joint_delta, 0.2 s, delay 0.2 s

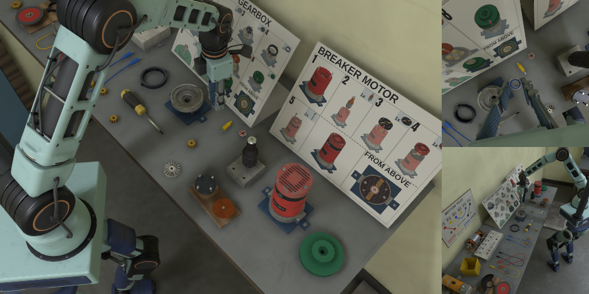R joints -41 35 7 95 -6 50 30, 396 376 115, 1 0 -100, 35 -94 1, 31. Torso joints 388. Base. Camera 346 -371 1005, 5 55 -84, 100 -9 0

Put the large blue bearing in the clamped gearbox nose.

R414506510502500493594469
